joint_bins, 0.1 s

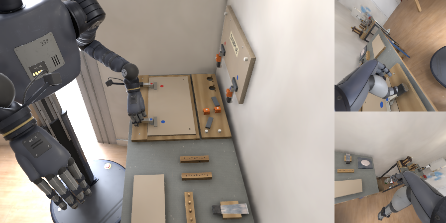R joints 81 50 -57 121 64 -100 61, 506 -190 1300, 0 0 -100, 100 0 0, 96, tips 15 -12 123, 21 106 124, 4 106 125, -13 107 122, -28 104 102. L joints -46 15 11 134 41 -58 -57, 247 241 926, 12 12 -99, -65 76 1, 21, tips 16 -22 125, 15 -71 125, 6 -43 74, -10 -40 66, -21 -39 60. Torso joints 885. Base. Camera 847 -263 1783, -44 53 -72, 77 63 -1

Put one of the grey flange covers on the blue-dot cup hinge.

128 126 127 126 127 128 128 255 128 128 128 128 128 128 128 128 128 128 128 128 128 128 128 129 128 128 127 128 128 128 55 127 128 127 128 128 128 128 128 128 128 128 128 128 128 128 128 128 128 128
